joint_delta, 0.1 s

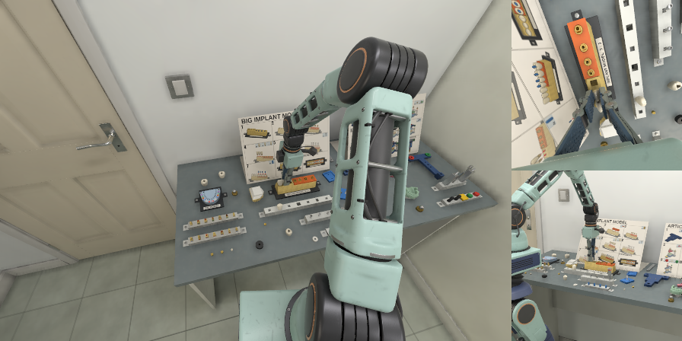R joints 15 46 18 99 -20 38 -88, 544 -11 77, 1 1 -100, -98 -21 -1, 15. Torso joints 407. Base. Camera -3 133 742, 67 -2 -74, -3 -100 0

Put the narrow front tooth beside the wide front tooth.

R498508497500497493502486
